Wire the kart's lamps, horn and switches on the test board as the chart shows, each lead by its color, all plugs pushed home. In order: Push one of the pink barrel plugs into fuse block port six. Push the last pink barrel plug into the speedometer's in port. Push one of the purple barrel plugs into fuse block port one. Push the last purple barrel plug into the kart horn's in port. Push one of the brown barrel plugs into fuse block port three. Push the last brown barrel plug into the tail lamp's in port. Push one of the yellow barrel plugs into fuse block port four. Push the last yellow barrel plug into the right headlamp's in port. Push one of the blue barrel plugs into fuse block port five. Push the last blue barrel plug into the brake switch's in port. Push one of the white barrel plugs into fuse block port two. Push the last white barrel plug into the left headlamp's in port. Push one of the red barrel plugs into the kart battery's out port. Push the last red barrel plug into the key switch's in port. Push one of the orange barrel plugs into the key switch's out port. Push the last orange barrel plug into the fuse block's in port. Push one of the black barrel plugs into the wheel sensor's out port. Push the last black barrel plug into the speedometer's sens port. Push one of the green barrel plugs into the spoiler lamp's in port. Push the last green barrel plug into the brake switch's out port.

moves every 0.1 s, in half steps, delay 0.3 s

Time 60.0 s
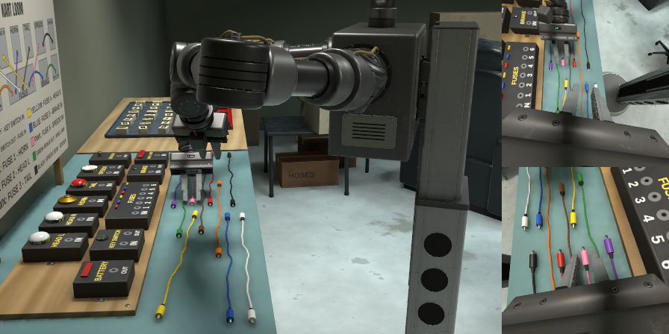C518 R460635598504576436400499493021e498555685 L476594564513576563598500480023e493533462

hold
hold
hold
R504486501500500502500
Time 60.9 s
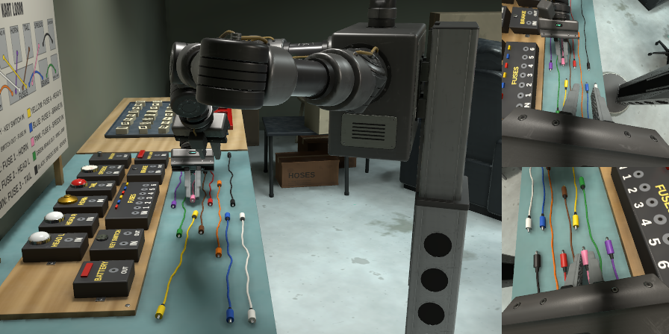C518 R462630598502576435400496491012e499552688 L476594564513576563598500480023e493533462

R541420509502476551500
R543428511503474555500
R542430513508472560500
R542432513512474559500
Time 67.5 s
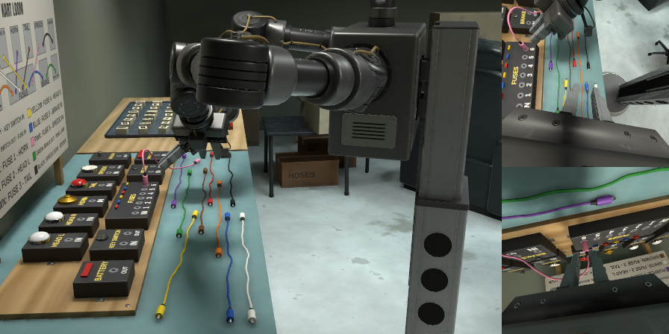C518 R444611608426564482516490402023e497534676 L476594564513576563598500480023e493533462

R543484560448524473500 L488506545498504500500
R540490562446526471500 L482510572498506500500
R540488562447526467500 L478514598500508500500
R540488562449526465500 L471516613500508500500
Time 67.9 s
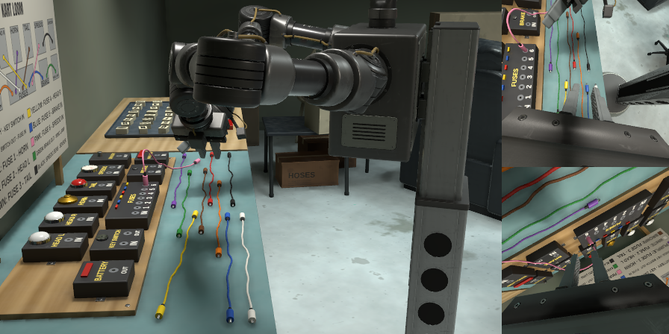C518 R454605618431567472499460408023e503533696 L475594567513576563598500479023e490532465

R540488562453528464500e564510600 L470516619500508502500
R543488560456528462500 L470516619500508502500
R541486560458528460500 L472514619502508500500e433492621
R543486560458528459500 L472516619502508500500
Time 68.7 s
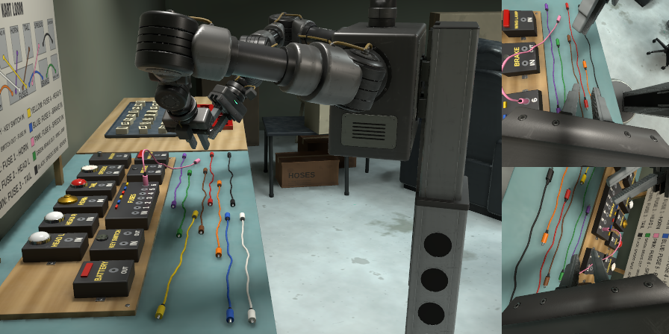C518 R470601641451572451442431457023e527539732 L465601610521577561595500468023e461527508

R540486562472532451500 L468516616502508500500e485514625
R542486562474532449500 L468516618502508502500
R542486562478532450500 L470516619502508502500
R542488562480532448500 L470516619500508502500
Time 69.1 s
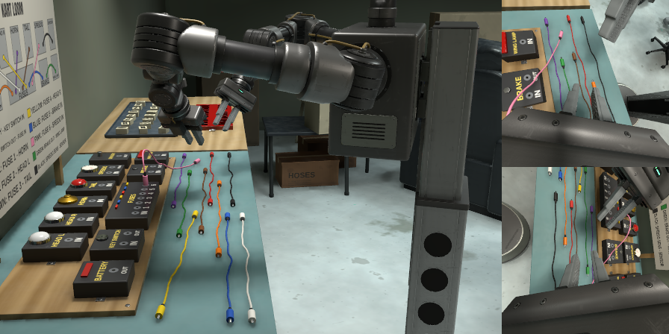C518 R478598653463574444416447486023e540539742 L460604633525577559592499462023e457530533

R540488562482532448500e547488520 L470518617500508500500
R539488557486530451500e542484517 L471524611500506500500
R531490548491526460500 L474536595502506502500
R523494532495518471500 L477548575502504502500
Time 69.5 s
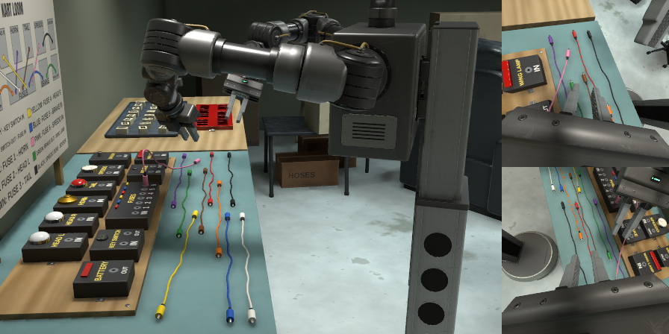C518 R486595665476576440403478511023e551537747 L454607656529577557590499456023e458534558

R511496516497510483500 L483550556
R505498505 L487546538
L490530523
L495514507500500502500
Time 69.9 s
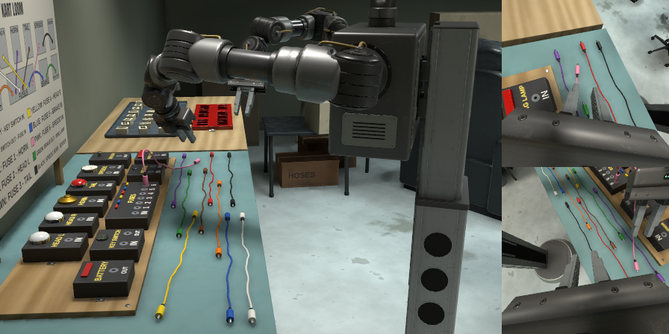C518 R491594672483577438403499525023e556536749 L451615672531577557588500453023e464543578

hold
hold
hold
hold
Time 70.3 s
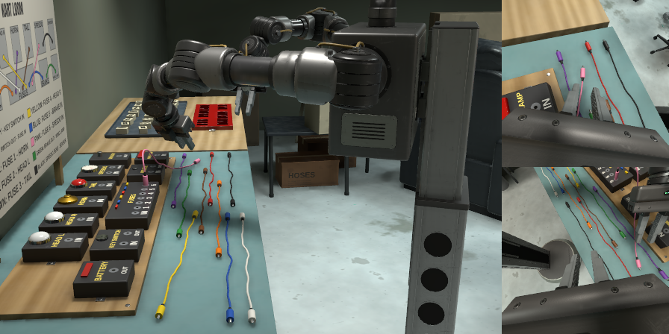C518 R491594672484577438403500525023e556536749 L450620675530577556588500453023e466547583

L500500500
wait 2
L503506509500496500500
L507514521500492498500
L515526541500486498500
L519534554500482500500
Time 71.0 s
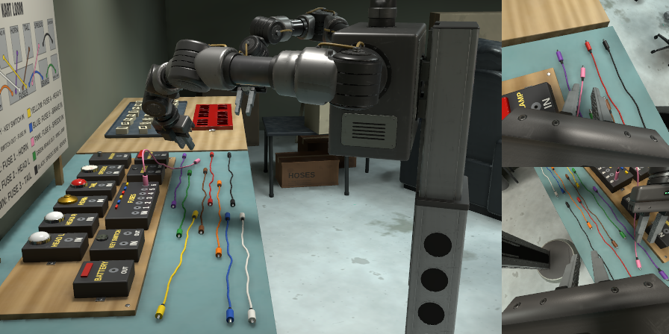C518 R491594672484577438403500525023e556536749 L450619675530577557588500453023e466547583

L521540556500482500500
L516542549500484500500
L511542532
L507540517
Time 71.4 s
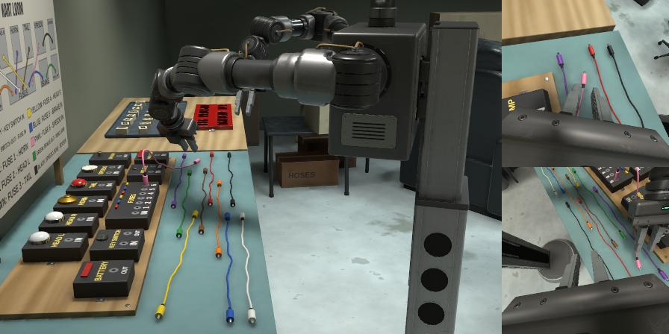C518 R491594672484577438403500525023e556536749 L452624682526577559592500460023e469551587

L501532506502498500500
L502524502
L500512500
L500504500
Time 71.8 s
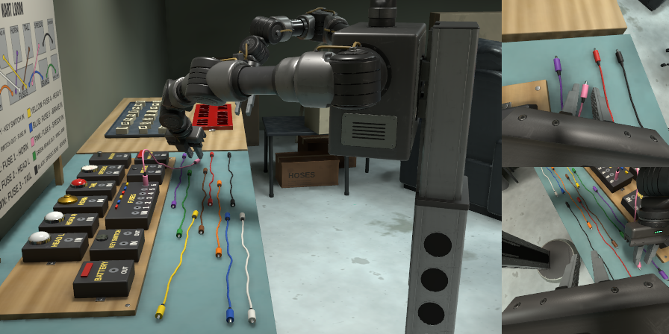C518 R491594672484577438403500525023e556536749 L455633689522577560594499466023e475559595

hold
L500500500500500500477
hold
hold
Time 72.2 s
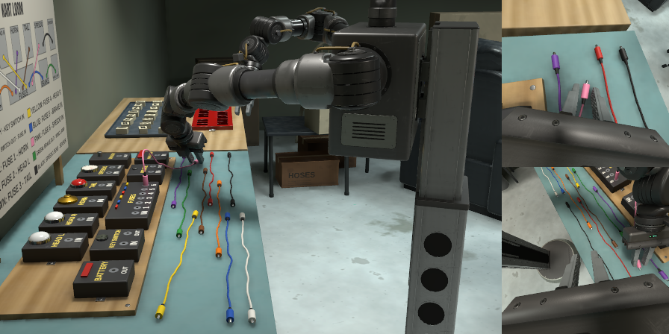C518 R491594672484577438403500525023e556536749 L455635689522576561594500467023e475561595

hold
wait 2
L504486499499500504500
L508470499501500508500
L512444498504502515500e469440466
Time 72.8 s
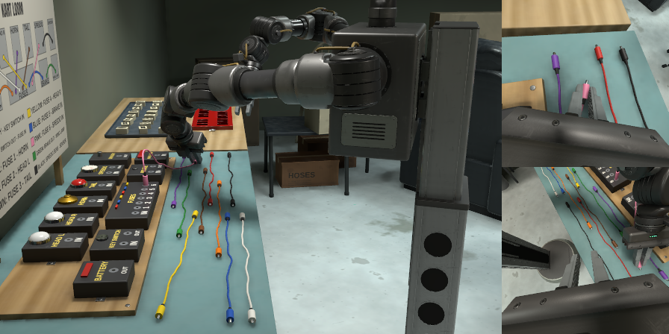C518 R491594672484577438403500525023e556536749 L455635689522576561594499467011e475561595

L519426495506504523500
L513420484508506536500
L509424473508508546500
L497438457505510556500
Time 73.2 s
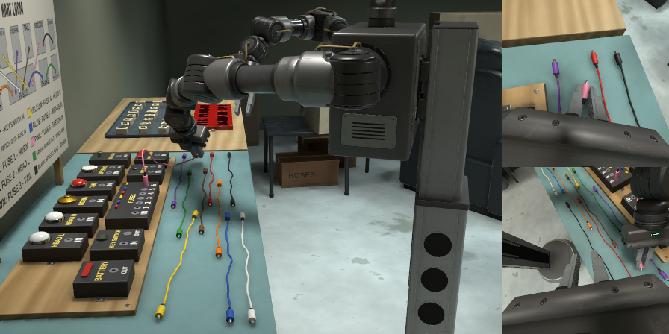C518 R491594672484577438403500525023e556536749 L457626689515577562594509466011e470551589

L491446448500510561500
L487454443493510564500
L487454443487508563500e515410492
L487456443480506561500e531408511
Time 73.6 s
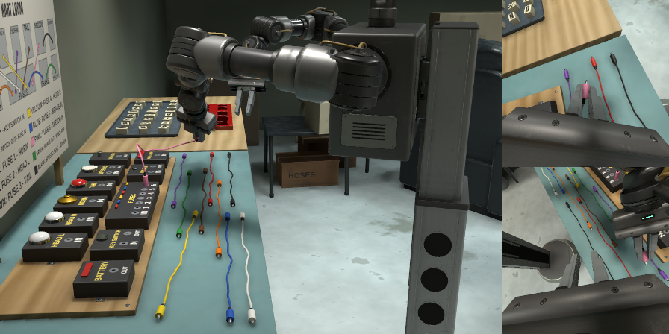C518 R491594672484577438403500525023e556536749 L457615683495576565585537463011e466539581

L485454443474506560500e542410525
L477460441466506557500e547424532
L468464440461504552500e541446533
L460470438453504549500e531470532
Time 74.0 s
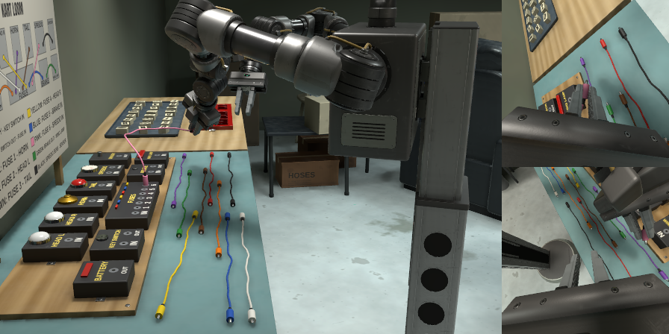C518 R491594672484577438403500525023e556536749 L454606672467573560561565454011e468523578

L453472439450502544500e524486528
L451476439445502537500e521496530
L451476439442502533500e527494535
L452476437439500526500
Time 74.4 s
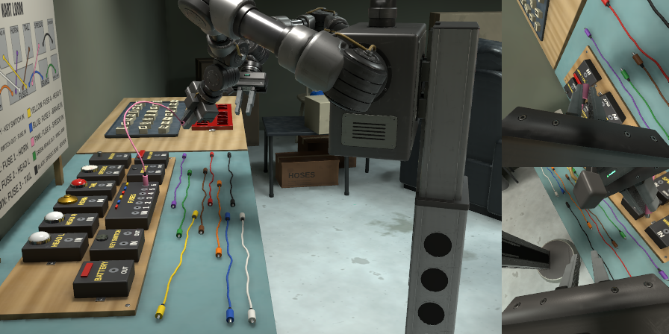C518 R491594672484577438403500525023e556536749 L448599661444571543535567434011e475511583

L454478436438500522500
L452484437439498514500
L447492442442498508500
L431512452453498504500
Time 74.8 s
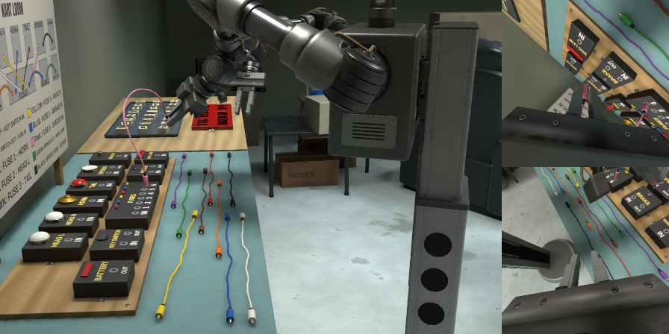C518 R491594672484577438403500525023e556536749 L437593647428568514520539410011e481509590

L421532462467500503500e478558510
L408552468480500501500e460578497
L403564472486500500500e450596485
L405568476490500500500e455602488
